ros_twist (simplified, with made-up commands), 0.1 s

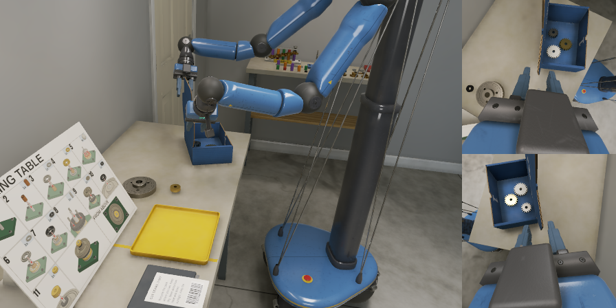R 654 -135 180, 1 65 -76, 98 13 12, 36. L 601 209 181, 18 -62 -76, -98 -14 -12, 36. Base. Camera 590 1351 666, -9 -89 -45, -100 7 6

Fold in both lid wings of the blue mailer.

right_twist: {linear: {x: -0.034, y: 0.045, z: -0.058}, angular: {x: -0.06, y: 0.02, z: 0.12}}
right_gripper: {position: 0.036}
left_twist: {linear: {x: -0.029, y: -0.056, z: -0.062}, angular: {x: -0.03, y: 0.02, z: -0.08}}
left_gripper: {position: 0.036}
cmd_vel: {linear: {x: 0.000, y: 0.000}, angular: {z: 0.00}}
